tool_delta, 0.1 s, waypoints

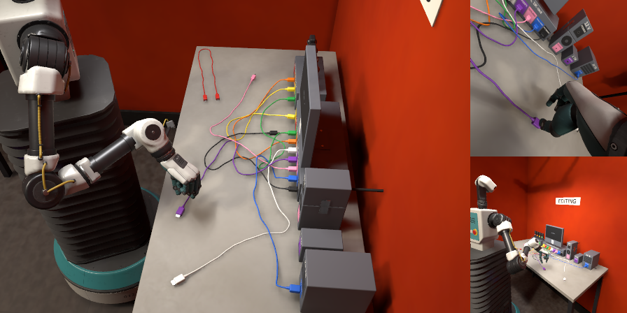R -148 1021 799, -8 97 -22, 95 1 -30, 17, tips 15 24 125, 15 69 125, 7 44 75, -10 40 66, -21 39 60. Base. Camera 1089, 0 73 68, 100 0 0

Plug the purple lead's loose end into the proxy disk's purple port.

R506503499501500500499t501499500i500500500m499500500r500500500l500500500 B495499493
